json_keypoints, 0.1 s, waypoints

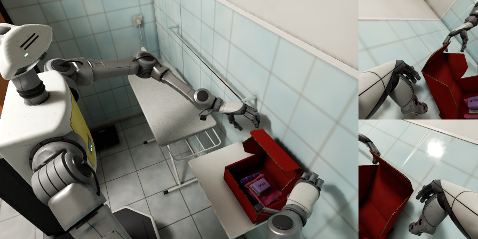R 752 -414 273, 58 26 -77, 71 31 64, 65, tips 12 10 134, 25 92 135, 7 92 135, -11 92 132. L 766 -88 270, 45 -45 -77, -55 54 -64, 64, tips 12 -11 134, 25 -91 136, 7 -91 135, -11 -92 131. Base. Camera 262 -620 999, 24 67 -70, 92 -39 -6
{"right": {"points": [681.9, -444.3, 365.8, 721.9, -426.6, 246.2, 782.0, -400.4, 300.5], "thumb": [12.0, 10.3, 134.0], "index": [25.1, 91.7, 135.2], "middle": [6.5, 91.6, 135.0], "ring": [-11.0, 92.2, 131.6]}, "left": {"points": [711.2, -33.8, 362.4, 742.7, -65.1, 243.3, 788.5, -110.7, 297.0], "thumb": [12.0, -10.9, 134.3], "index": [25.0, -91.3, 135.6], "middle": [6.9, -90.8, 135.4], "ring": [-11.5, -91.9, 131.3]}, "base": [0.0, 0.0, 0.000]}

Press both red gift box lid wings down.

{"right": {"points": [696.9, -443.6, 366.8, 736.5, -424.7, 247.2, 795.7, -395.9, 302.0], "thumb": [11.7, 10.8, 134.0], "index": [25.1, 91.4, 135.2], "middle": [6.5, 90.7, 135.0], "ring": [-11.0, 91.4, 131.6]}, "left": {"points": [724.0, -37.0, 363.5, 754.7, -69.9, 244.6, 798.5, -117.0, 298.5], "thumb": [12.5, -11.1, 134.4], "index": [25.0, -91.2, 135.6], "middle": [6.9, -90.0, 135.4], "ring": [-11.5, -92.1, 131.3]}, "base": [0.6, -0.9, 0.000]}
